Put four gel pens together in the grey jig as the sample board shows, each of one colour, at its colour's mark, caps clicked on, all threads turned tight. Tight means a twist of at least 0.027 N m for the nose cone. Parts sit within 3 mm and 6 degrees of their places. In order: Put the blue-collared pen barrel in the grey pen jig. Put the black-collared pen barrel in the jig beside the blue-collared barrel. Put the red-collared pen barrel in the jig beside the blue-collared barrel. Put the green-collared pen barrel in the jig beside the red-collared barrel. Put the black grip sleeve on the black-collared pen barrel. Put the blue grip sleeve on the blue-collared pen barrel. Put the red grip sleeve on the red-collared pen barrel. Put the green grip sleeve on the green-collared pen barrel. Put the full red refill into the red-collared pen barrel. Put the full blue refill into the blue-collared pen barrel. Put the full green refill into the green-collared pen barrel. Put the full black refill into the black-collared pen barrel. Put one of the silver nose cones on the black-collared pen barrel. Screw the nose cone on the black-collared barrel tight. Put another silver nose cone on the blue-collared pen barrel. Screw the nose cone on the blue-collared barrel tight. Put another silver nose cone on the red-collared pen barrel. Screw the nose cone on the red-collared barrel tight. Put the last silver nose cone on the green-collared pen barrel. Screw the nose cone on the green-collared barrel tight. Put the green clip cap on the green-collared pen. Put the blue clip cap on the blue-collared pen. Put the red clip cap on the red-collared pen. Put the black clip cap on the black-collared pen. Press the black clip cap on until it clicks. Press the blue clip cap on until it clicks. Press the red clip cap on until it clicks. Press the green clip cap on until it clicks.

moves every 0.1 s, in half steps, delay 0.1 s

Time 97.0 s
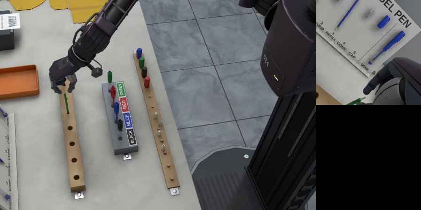C553 R447753448500600500402500480007t513525604i513553605m506537562r491534555l482533550e512685501

hold
R502510499t500505500i501496500
R502520499
R502520499t500505500i500496500
Rt500505500i500496500
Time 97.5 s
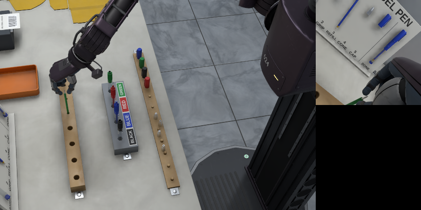C553 R447755448500600500402500480002t513529605i514551605m506537562r491534555l482533550e512686500

Rt500504500i500496500
Rt500505500i501496500
Rt500503499i500497499
Rt500504498i500497498m500500498r500500498l501500498
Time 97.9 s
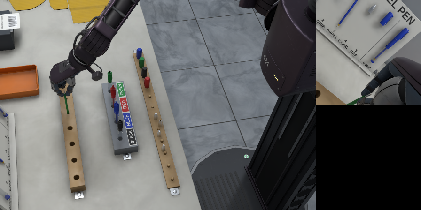C553 R447756448500600500402500480000t513532605i513548606m506537562r491534555l482533550e512687500

Rt500506498i501494498m500500497
Rr500500498
Rm500500498r500500498l500501498
R503492498
